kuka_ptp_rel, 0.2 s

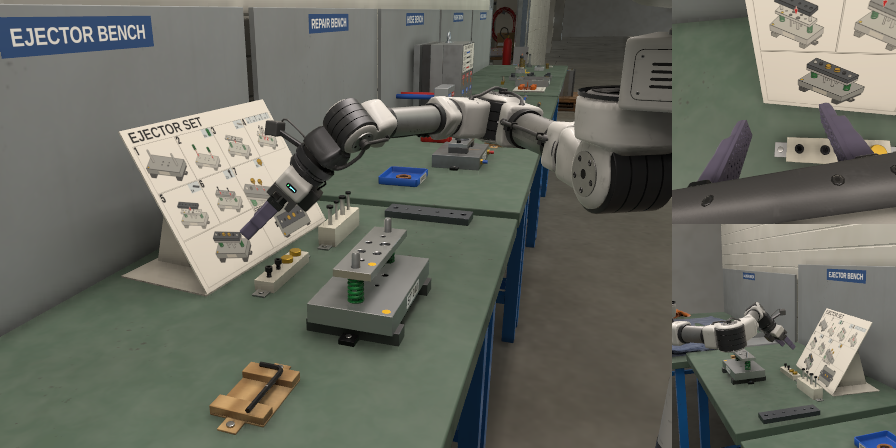R joints 49 92 -83 127 -122 69 59, 750 163 119, 64 30 -71, 43 -90 1, 70. Torso joints 612. Base. Camera 110 861 435, 54 -78 -32, -83 -56 -2

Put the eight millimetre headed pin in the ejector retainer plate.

PTP_REL {A1 -0.29, A2 -0.33, A3 -0.17, A4 -0.39, A5 -0.71, A6 -0.06, A7 0.71}
